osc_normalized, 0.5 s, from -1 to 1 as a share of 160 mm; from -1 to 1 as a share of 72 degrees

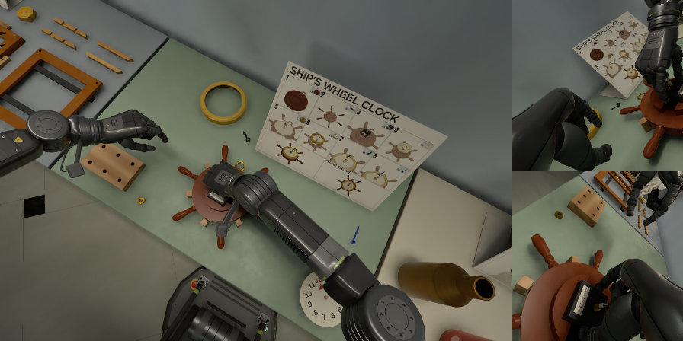R 415 209 75, 6 0 -100, 7 100 1, 35, tips 16 10 124, 16 76 125, 6 45 63, -10 43 56, -22 42 51. L 422 403 150, 25 -34 -91, -77 50 -40, 15, tips 15 -25 124, 16 -68 126, 6 -43 74, -9 -40 66, -21 -39 60. Base. Camera 285 68 788, 30 11 -95, 49 -87 6

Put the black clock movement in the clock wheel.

[0.001, -0.002, 0.068, 0.000, 0.000, 0.000, 0.59, 0.000, 0.000, 0.000, 0.000, 0.000, 0.000, 0.000, 0.000, 0.000, 0.000, 0.000, 0.000, 0.000, 0.000, 0.000, 0.000, 0.000, 0.000, 0.000, 0.000, 0.000, 0.68, 0.000, 0.000, 0.000, 0.000, 0.000, 0.000, 0.000, 0.000, 0.000, 0.000, 0.000, 0.000, 0.000, 0.000, 0.000, 0.000, 0.000, 0.000]
